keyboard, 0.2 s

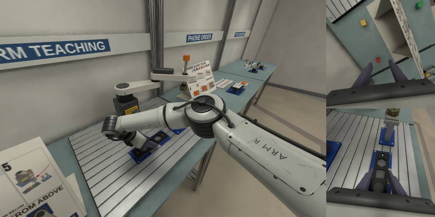R -62 484 405, 42 81 41, 70 0 -72, 54. L -633 298 119, -9 100 -3, 38 0 -92, 61. Base. Camera 506, 0 56 83, 100 0 0

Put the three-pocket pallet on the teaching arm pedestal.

R> r1 z13 L> a16 f31 i2 q1 l5
